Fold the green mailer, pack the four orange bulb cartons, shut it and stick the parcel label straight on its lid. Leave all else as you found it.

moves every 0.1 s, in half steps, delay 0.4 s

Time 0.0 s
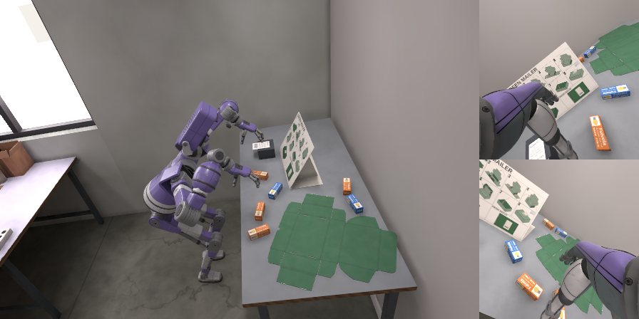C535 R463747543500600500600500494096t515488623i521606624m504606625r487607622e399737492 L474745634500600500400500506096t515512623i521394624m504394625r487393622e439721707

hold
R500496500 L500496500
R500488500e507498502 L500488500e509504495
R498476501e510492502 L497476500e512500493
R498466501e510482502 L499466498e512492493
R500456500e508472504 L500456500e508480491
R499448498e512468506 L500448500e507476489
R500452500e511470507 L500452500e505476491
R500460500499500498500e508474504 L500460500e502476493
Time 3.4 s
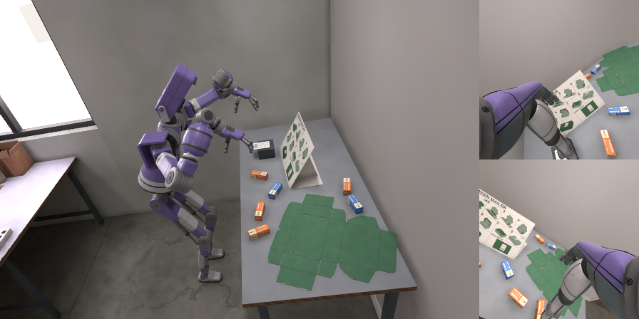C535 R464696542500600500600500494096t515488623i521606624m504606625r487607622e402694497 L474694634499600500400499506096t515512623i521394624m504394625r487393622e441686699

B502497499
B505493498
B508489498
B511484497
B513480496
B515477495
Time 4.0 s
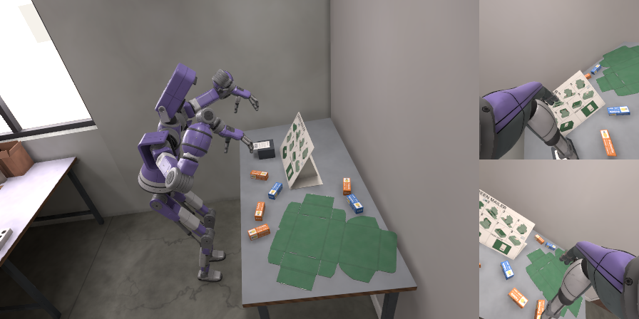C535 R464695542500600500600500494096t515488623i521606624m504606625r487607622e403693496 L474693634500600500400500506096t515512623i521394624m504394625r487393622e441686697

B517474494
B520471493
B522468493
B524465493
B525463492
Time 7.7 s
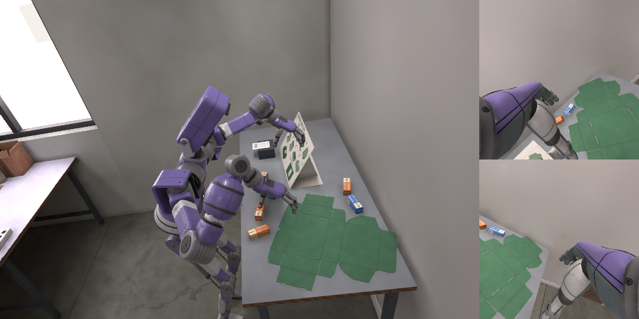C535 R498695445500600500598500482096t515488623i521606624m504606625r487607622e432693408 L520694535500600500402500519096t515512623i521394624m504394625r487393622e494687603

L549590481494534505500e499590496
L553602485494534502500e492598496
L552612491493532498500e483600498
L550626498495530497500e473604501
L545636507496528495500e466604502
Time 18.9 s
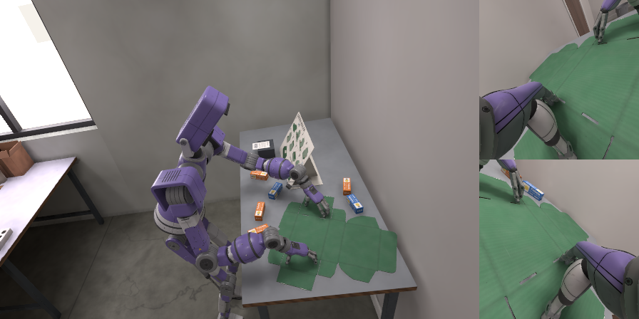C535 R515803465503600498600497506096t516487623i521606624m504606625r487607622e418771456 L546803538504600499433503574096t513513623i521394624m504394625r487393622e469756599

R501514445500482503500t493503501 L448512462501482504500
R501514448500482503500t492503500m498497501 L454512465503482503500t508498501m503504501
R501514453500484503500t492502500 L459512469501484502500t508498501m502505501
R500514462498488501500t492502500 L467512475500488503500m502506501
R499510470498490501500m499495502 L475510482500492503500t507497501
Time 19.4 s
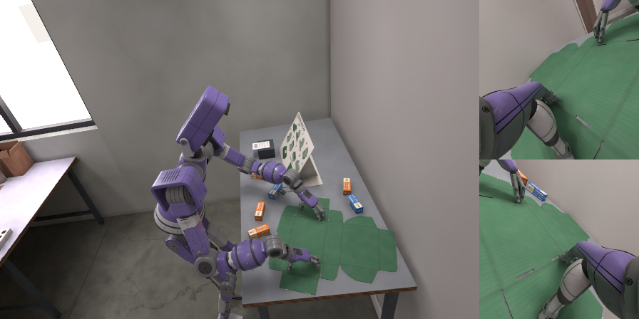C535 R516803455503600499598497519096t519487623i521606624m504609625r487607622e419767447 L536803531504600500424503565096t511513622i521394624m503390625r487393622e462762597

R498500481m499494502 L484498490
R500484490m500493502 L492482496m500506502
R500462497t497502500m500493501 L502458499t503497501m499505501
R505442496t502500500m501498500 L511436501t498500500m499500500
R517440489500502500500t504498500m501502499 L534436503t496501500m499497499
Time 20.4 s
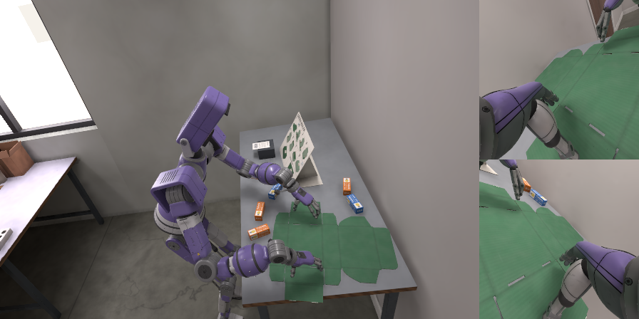C535 R519791445502600499596498528096t514488623i521606624m504605626r487607622e424761438 L535790526503600500419502558096t516512623i521394624m505395625r487393622e465761593

R500500500 L501500502500500500500
hold
L500502500
Li499500500m499506500r500502500
Li497500500m500533494r500520501
Li495500500m501555473r501552487
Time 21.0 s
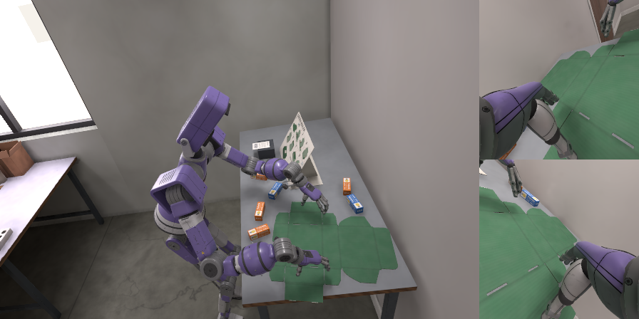C535 R524787442502600499597498526096t515488623i521606624m504606626r487607622e429758437 L542787527503600500420502560096t515512623i521394624m504394625r487393622e470758592

Li495500500m502551457r502562457
Lm501527461r502541447
Lr502514461
Lm501503492r501502487
Lm500501494r500500495
Lm500500496
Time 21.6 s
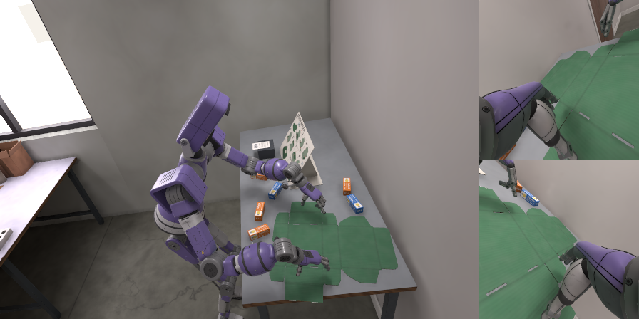C535 R524787442503600499597498526096t515488623i521606624m504606626r487607622e429758437 L542787527503600500420502559073t515512623i516395624m505453591r489456594e470758592

Rm500498500
Ri498500500m500481498r500489501
Ri496500500m500452484r500458494
Ri495500500m501443459r502437467
Rm502461454r503449448
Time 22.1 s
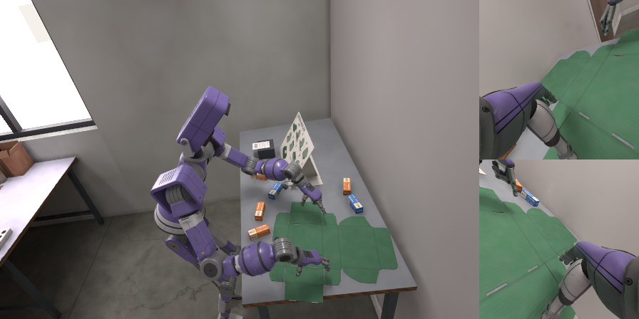C535 R524787442502600499597498526096t515488623i521606624m504606626r487607622e429758437 L542787527503600500420502559072t515512623i515395624m506457575r490460567e470758592

Ri498500500m502485467r502478458
Rr501496479
Rm500499496r500499493
Rr500500494
R504502499t500503501i499496501m500500499r500501496 L504502502t500496501i500509502
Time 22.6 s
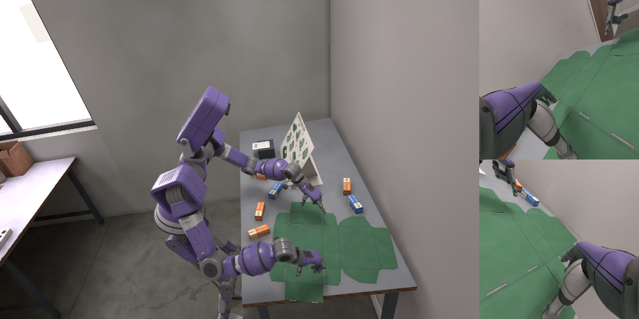C535 R524787442502600499597498526072t515488623i516604624m506545582r490540581e429758437 L542787527503600500420502559072t515512623i515395624m506456575r490460566e470758592

R518508493496498498500t500509501i499491501 L518508503502502496500t500491502i500515502
R535516487493494495500t500511501i500489501 L538516508504506492500t500488501i500516497
R556526477491492492500t500512500i500487496 L557526513507508489500t500488499i500512492
R570530472488490489500t500509497i500487490 L569532518507510487500t500490495i500510485
R570530472487490487500t500510491i501487483 L571532517506508485500t500490490i501507488
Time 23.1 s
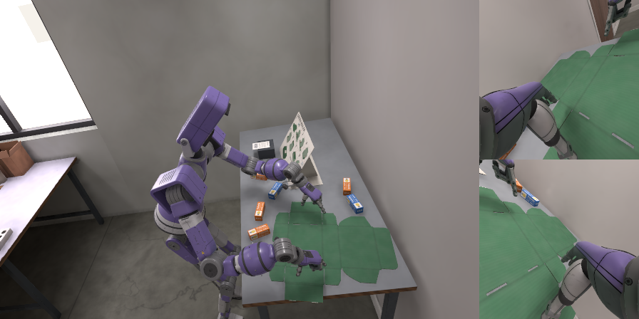C535 R525787441503600499597498526069t515489624i515603625m506543575r490540566e430758437 L542787527503600501420502560067t515510624i515400625m506456575r490460566e470758592

R558526476488492489500t501512483i501494490 L561528515506508488500t500488484i500503493
R546522481491494492500t501510486i501497493 L547520511504506489500t501491491i500502498
R533514486493494495500t499504499i500497499 L532514508504504492500t500493501i501509495m500500498r500500498
Rt499497502i500500499 L515508506t500501500i501502498m501500500r501500500
R505502496t500502499i500498500 Lt499498498i500502500m500500499r500500499
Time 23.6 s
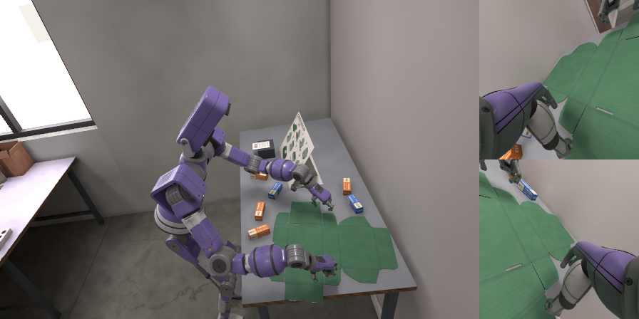C535 R540794435511599490594493534038t515508619i516580612m506543574r490540566e441754440 L558794531513599505424507565038t516491618i516420611m506456575r490460566e475754589

Rt501511494i501492498m500500497r500500498 Lt500501494i499496501m500500501r500500501
R500500500t501519493i502484495r500500497
R501504502t500498498i500502499m500500499r500500499 L502504499
R503516500m500500502r500500502 L504516499t500500499
R504528499 L504528499
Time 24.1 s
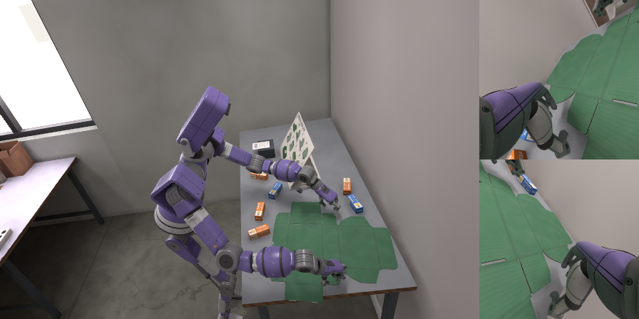C535 R545797432514598487592492537030t516515610i516577609m506543574r490540566e445752441 L564797533518598507427508567028t516483610i516425608m506456574r490460565e477753587

R506536498t500496500 L504538499
R504540499 L503540497
R503538500 L503538497
R500530500 L502530499
R500520500 L500520500
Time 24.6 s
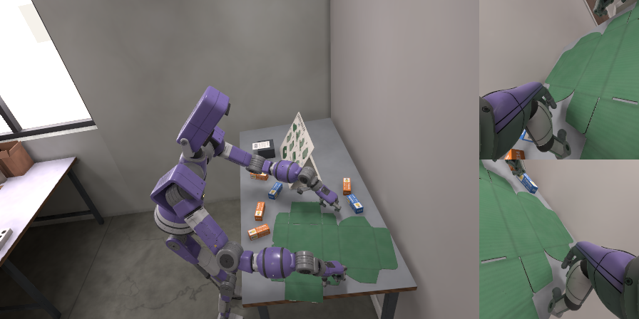C535 R546801432514598487593492537029t516517607i516577607m506543574r490540566e446752442 L565801532518598507427508567030t516484607i516422608m506456574r490460566e477753586

R500514500 L498514501
hold
hold
hold
R502506509t500499500 L499506493t501502500
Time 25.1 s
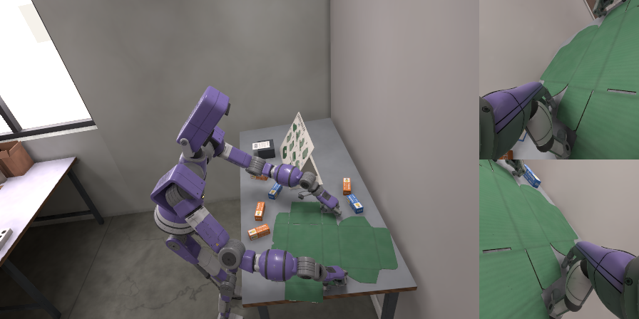C535 R547807432514598487593491537029t516516607i516577607m506543574r490540566e448752444 L565807532518598507427509567029t515483607i516422608m506456574r490460566e477753583

R502500519 L499502486t502502500
R503500523 L498500478
R504498520 L496498480
R501488514502500499500t502500500 L496490485497502500500
R502478512503498500500 L497478487t504500500
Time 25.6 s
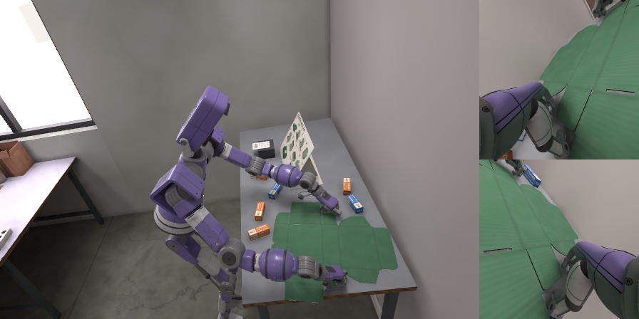C535 R547807434514598487593492537029t515516607i516577607m506543574r490540566e448753445 L565807531517598507427508567029t514484607i516422608m506456574r490460566e477754583

R503470510504498499500t506501499 L497468487496504501500
R504464512506496501500 L496464485495504504500t506499499
R504460517507496502500t507502499 L495460481495504504500t507498499
R506456526505494503500t508502499 L494456474494506505500
R506456536507494502500 L492454462494506505500t508498499
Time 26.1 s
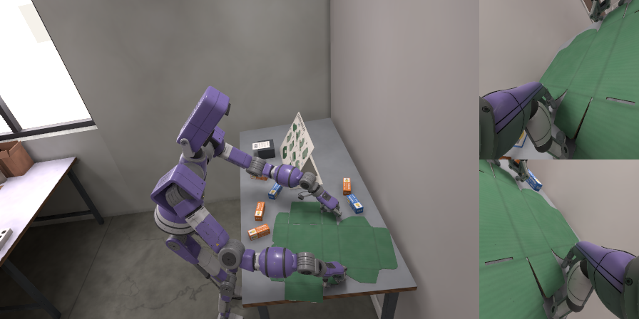C535 R547804436514598488592492538031t512515608i516577607m506543574r490540566e447753444 L565804529517598506428508569032t513486608i516422608m506456574r490460566e477753583

R508458548508492504500t507502499 L492456452494506505500t508498499
R510464556508492504500 L490464444495508507500t506498499
R512476562508492504500 L488476438494508508500
R512488565508492504500 L485488435494508508500
R511498561508492504500t501499500 L488496438494508505500t500501500
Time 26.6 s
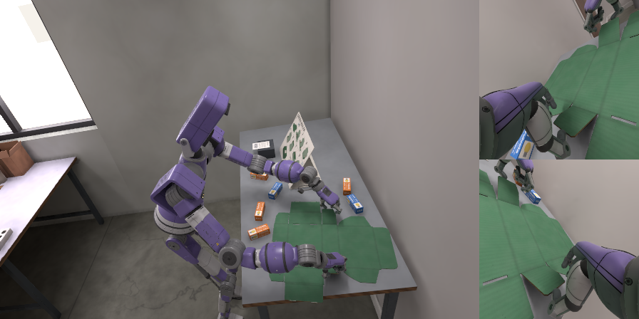C535 R548792442513599493590491543029t517517607i516577607m506543574r490540566e449751444 L563792523514599501431509572030t517484607i516422608m506456574r490460566e480750582

R510512559507492505500t499499500 L488510440495508504500
R509524555507492505500 L489524445494508505500t499501500
R508536545505492503500t498499500 L491536454495508507500t498501500
R506544536504494502500t498499500 L494544464t497501500
R503546523503498500500t498499500 L495548478498502501500t497501500
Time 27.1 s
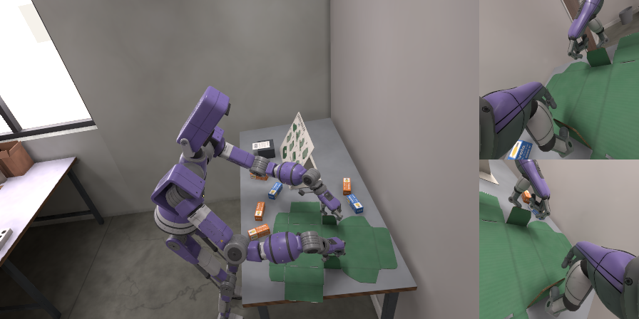C535 R551790458509600501587492549029t520517606i516577607m506543574r490540566e454750449 L560790507508600496437509577029t520483607i516422608m506456574r490460566e483747572

R503546516t498499500 L496548485t497501500
R501542507t498499500 L499542493
R501536504 L499536496
R500526500 L500524500
R500510500 L500510500
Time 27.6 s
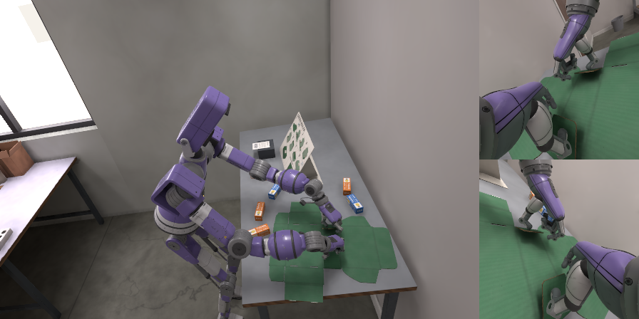C535 R552800467507600504585492552029t517516607i516577607m506543574r490540566e457751455 L558801498505600493439509579030t516484607i516422608m506456574r490460566e482746563

R500484500 L500484500
R500454497 L503456503
R499424483499502498500 L505426516500498497500
R495414468497504497500 L505414532502496496500
R492422455495506497500 L507422546505494496500t501500500
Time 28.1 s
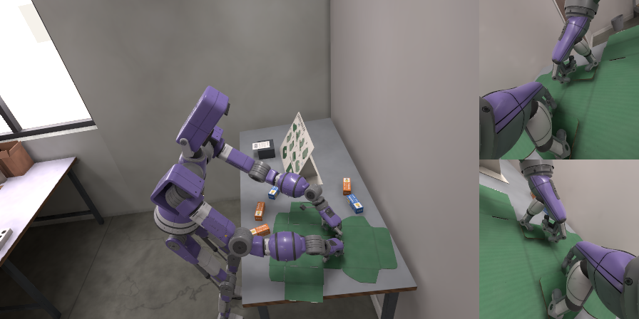C535 R552804468507600504585492552030t515516607i516577607m506543574r490540566e457751456 L558804498505600493439508579030t515484607i516422608m506456574r490460566e482746562

R486436445495508497500t501500500 L507436559505492496500e505498557
R462464431496506498500 L488464577503494497500
R435486424 L466488595
R416502422e427524451 L448502601
R409504430500498500500 L442504599500502500500
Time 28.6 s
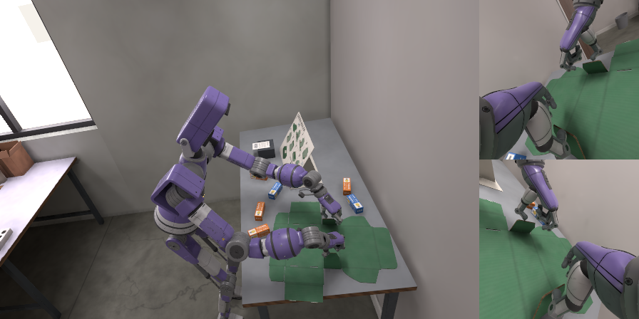C535 R551785459510600501587491549030t515516607i516577607m506543574r490540566e454750448 L559785506508600496436509577030t516484607i516422608m506456574r490460566e483747573

R401514449501494502500 L426514583498506501500
R396520474503490503500 L411522562500510503500
R392526497503486503500 L399526541498514504500
R391530512503484503500 L392530529497516505500
R391532519505484503500 L391534522497516505500
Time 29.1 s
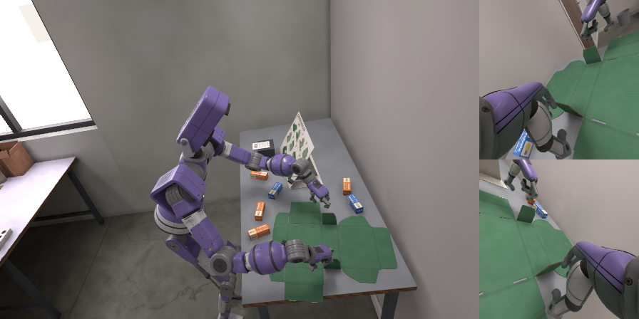C535 R530785441510599500587491549030t516516607i516577607m506543574r490540566e435755436 L547785530510599496437509577030t516484607i516422608m506456574r490460566e472754597

R396536518505484503500e408512498 L394536519498516504500
R409546515504486505500 L407546516498514504500
R433554513503490503500 L430554513498512504500
R462556508 L464556506
R487550503501498502500 L488548502
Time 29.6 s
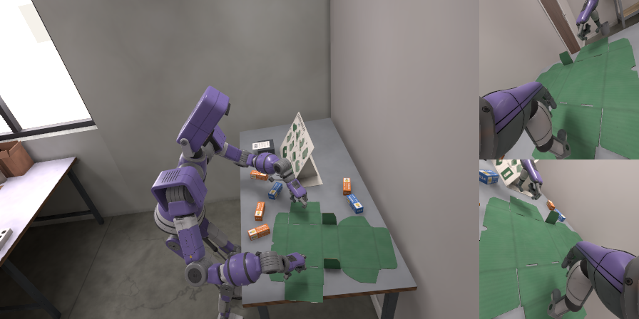C535 R502792443508600504580491560030t516516607i516577607m506543574r490540566e409759432 L520792538506600493447509584030t516484607i516422608m506456574r490460566e455758615

R500530500 L499530498
hold
R500500500 L501502502
hold
R500502500 L500502500
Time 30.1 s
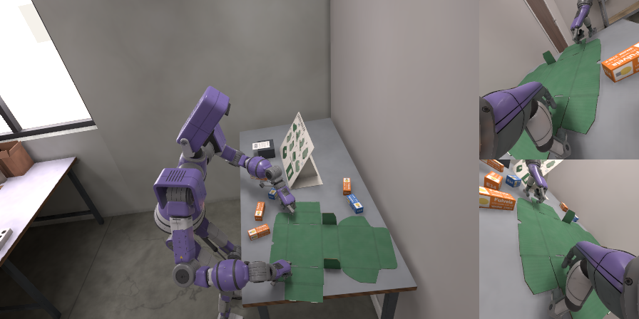C535 R493804445506600506577491564030t516516607i516577607m506543574r490540566e401761434 L511804539504600492451509587030t516484607i516422608m506456574r490460566e447759618

R502510499 L497508500
R499518498 L496516498
R499518498 L497518500
R498512501 L499512498
R502504509 L498506491
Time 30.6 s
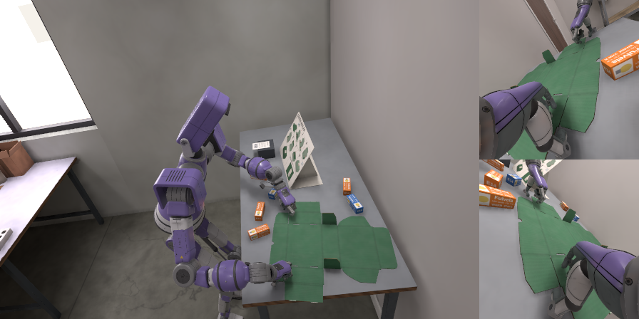C535 R493804445506600505577492564030t516516607i516577607m506543574r490540566e401761434 L510805540504600492451509587030t516484607i516422608m506456574r490460566e446760618

R504502517 L496502483
R505500522 L495502478
R504498520 L496500480
R503490516 L496490483498498501500
R503482513t504503499 L499480486t504497499
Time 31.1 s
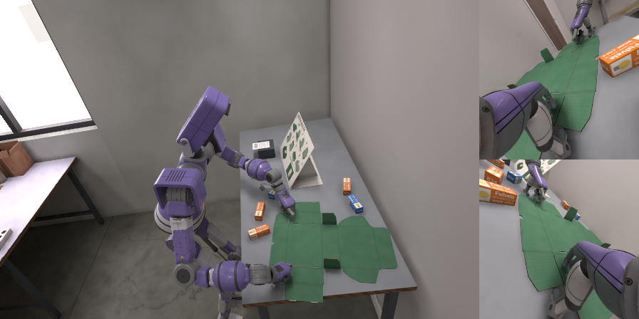C535 R493807447506600505577492563030t516516607i516577607m506543574r490540566e401762436 L510807538504600492451509587030t516484607i516422608m506456574r490460566e446761616

R504470512502502499500t506504498 L500470487497496500500
R503466513502504499500t507505497 L499466486t507495498
R504462520503506500500 L496460480498494501500
R504458527503506500500t508505497 L496454473498494501500t508494497
R508456538503506500500t509505497 L494454461498494501500t508494497
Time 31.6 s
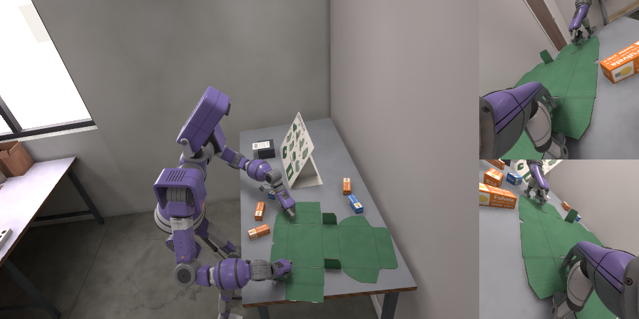C535 R494804448507600505577492564033t511513608i516577607m506543574r490540566e401762435 L510804536504600493450508586033t511487608i516422608m506456574r490460566e447761615

R509462546501506502500e511510514 L492458452497492500500t509495497
R511472558503508500500 L490468441497492500500
R513482564503508500500t505500499 L490480434498492501500
R512494562500508500500t503498500 L489494436500492500500t503502500
R512504562500506500500t501496501 L489504436500492500500t501503501
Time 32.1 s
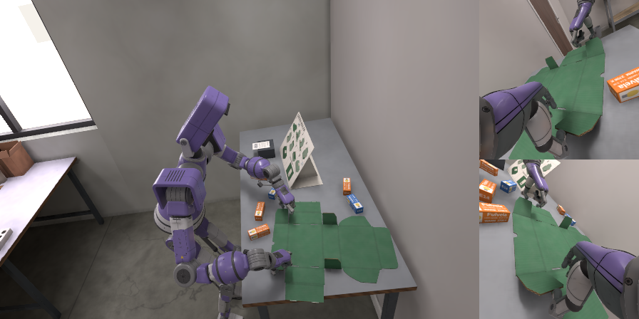C535 R495792454507600504579492560026t517519606i516577607m506543574r490540566e403761434 L509792531504600493447508584027t516481606i516422608m506456574r490460566e450761612

R511516561502506499500t500495501 L489516439500494500500t500505501
R510528556502506499500t499495501 L489526445500494500500t499505501
R507538546500506500500t498496501 L492536455499494498500t498504501
R505542535500504500500t497497500 L493544467499494498500t497503501
R503548523t497497500 L497548477t497503500
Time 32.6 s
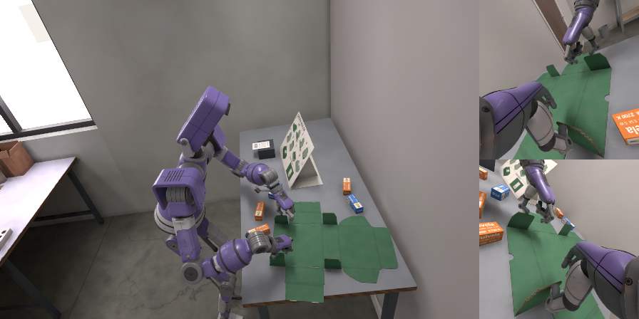C535 R498790469507600505583492556027t521519606i516577607m506543574r490540566e407766441 L506790515504600493442508581027t521481606i516422608m506456574r490460566e453767598

R503548516t497498500 L497546484
R501544507 L498542491
R501534504 L499536496t499501500
R500524500t499500499 L500524500
R500510500 L500510500t499500499
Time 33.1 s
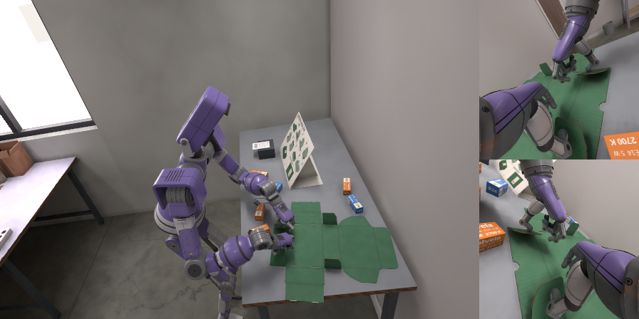C535 R499801477507600505584492553031t517515607i516577607m506543574r490540566e406769448 L505800507505600493439508579031t517485607i516422608m506456574r490460566e449770591

R500484500t499500499e501504504 L500484500
R503454497 L503456503
R500426484 L507426515499502498500
R494416471500498500500 L506416529500504500500
R490422456500496500500t501500500 L505422545500506500500t501500500
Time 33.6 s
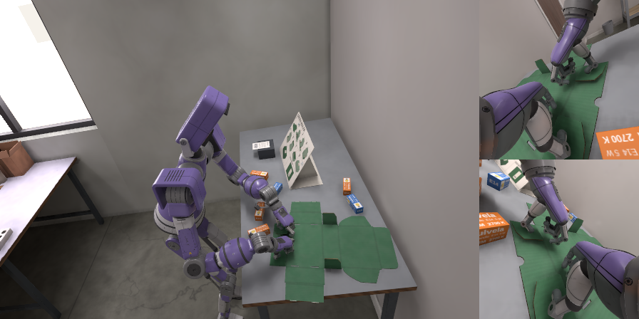C535 R499804478507600505584492553030t515516607i516577607m506543574r490540566e405770450 L504804506505600493439508579030t515484607i516422608m506456574r490460566e448770591

R493436444500494500500 L513436557
R501464422499500498500 L527464574502498499500
R511488403496508498500e495480468 L544488586503492497500
R519502394496514498500 L555502592505488496500
R527504393496514498500 L562504592505486496500
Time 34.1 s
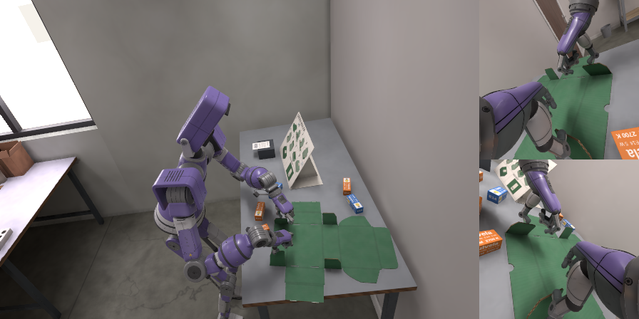C535 R498785470507600504583491555030t516516607i516577607m506543574r490540566e408765441 L506785515505600492441509581030t516484607i516422608m506456574r490460566e454766597

R539508399496514498500 L570510582503486497500
R551514407497514500500 L581516568500486500500
R567522417501514502500 L592522556498488501500
R576526423504512502500 L600526547497488503500
R580528427504512502500 L600528540497488503500
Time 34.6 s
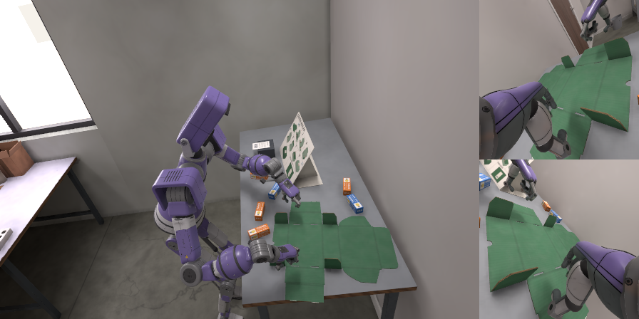C535 R504784444509600501588491547030t516516607i516577607m506543574r490540566e409760433 L520784537508600496434509575030t516484607i516422608m506456574r490460566e454760611

R581528429503512500500 L598528539497486503500
R579530433500512500500 L596530538498488501500
R575536437496512498500 L592536536502488499500
R556546455486510496500 L567546525511490491500
R529554476478508492500 L534552511519494485500
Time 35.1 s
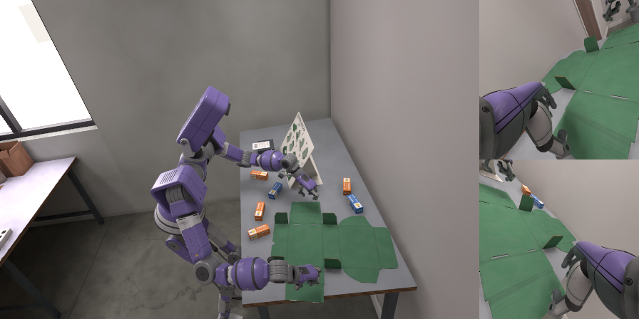C535 R522791424508600503593492537030t516516607i516577607m506543574r490540566e428755432 L545791549506600494426509567030t516484607i516422608m506456574r490460566e463756608

R509548495478504492500 L511546501519496485500
R501534502481502492500 L502534499516498487500
R501516502 L499518498
R501508502 L499506498502500496500
hold
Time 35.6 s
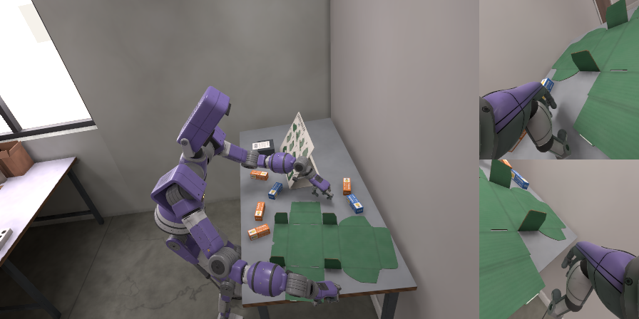C535 R534802413511599492595492531030t516516607i516577607m506543574r490540566e439752435 L560802555513599504422508562030t516484607i516422608m506456574r490460566e469756601

hold
R501512502497500500500 L502510499502500499500
R504522502 L503520500
R503522500 L502518499
R503510500 L502510499
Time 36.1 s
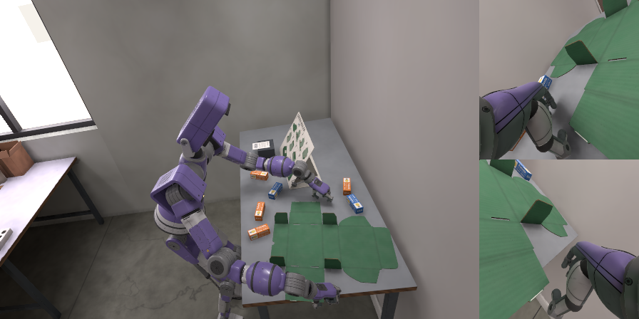C535 R534804413513598487595491531030t516516607i516577607m506543574r490540566e438753436 L560804555517598507422509562030t516484607i516422608m506456574r490460566e468757601

R502504509 L498504491
R502502519 L496502483
R505502522 L497502477t500499500
R504498520 L496500480
R503488513 L497490487
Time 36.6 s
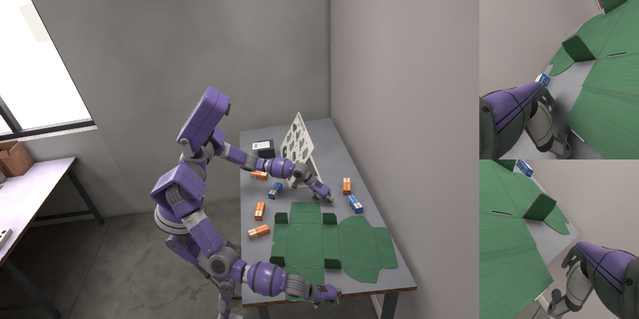C535 R535807414513598486595491531030t516516607i516577607m506543574r490540566e439754437 L560807554517598508422509562030t516484607i516422608m506456574r490460566e468757599

R502476509t502501500 L497480490
R502468509507500502500t504501499 L500470490494500505500
R502466512514500504500t505501499 L500466487489500509500
R505464516521498506500t506501499 L499462483484500513500t504499499
R506460523523498507500t507501499 L498458476480502514500t505499499
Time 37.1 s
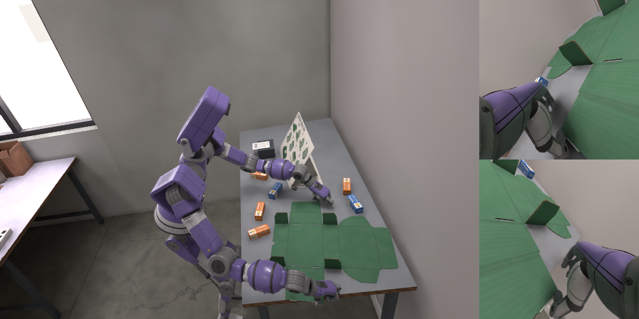C535 R536805417513598486595492531030t512515607i516577607m506543574r490540566e438755438 L559805551517598508422508562030t513484608i516422608m506456574r490460566e468758598

R508462532523500507500 L496460467480502514500t506499499
R508464542522500508500t507501499 L495462455483500514500t507499499
R510470551515500506500t507501499 L491470448488500510500t508499499
R512478560510500502500 L490474441491500508500t508500499
R512484562 L488484438
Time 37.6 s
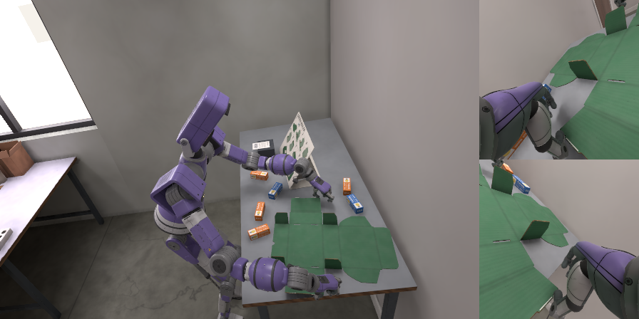C535 R536795421509600501595491531029t514516607i516577607m506543574r490540566e441751436 L559796547508600495422509562030t512484607i516422608m506456574r490460566e471755598

R509482552503500500500t502499500 L493480447
R499474508t501499500 L498474491
R493470459 L506468539t501502500
R491458438t500499500 L512458562t500502500
R490450444t499499500 L510450556t499502500
